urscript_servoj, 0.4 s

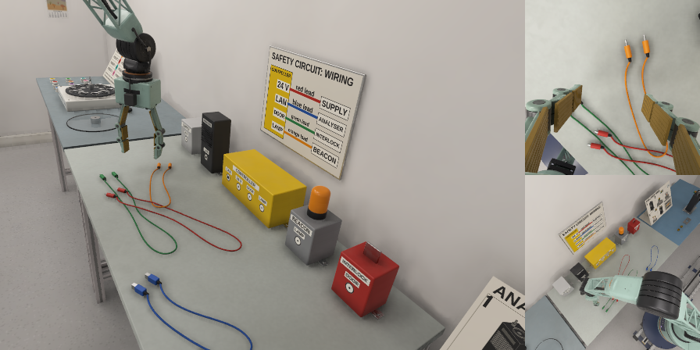R joints 5 32 109 1 39 -21, 738 -62 106, 0 1 -100, 26 -97 -1, 105. Torso joints 49. Base. Camera -106 -872 626, 82 34 -46, 43 -90 11
servoj([0.0909, 0.5591, 1.9094, 0.0122, 0.6757, -0.3611])
rq_move(102)
set_torso([0.049])
set_base([0.000, 0.000, 0.0000])

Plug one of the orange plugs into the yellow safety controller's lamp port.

servoj([0.0949, 0.6180, 1.8226, 0.0297, 0.6831, -0.6375])
rq_move(179)
set_base([0.000, 0.000, -0.0002])
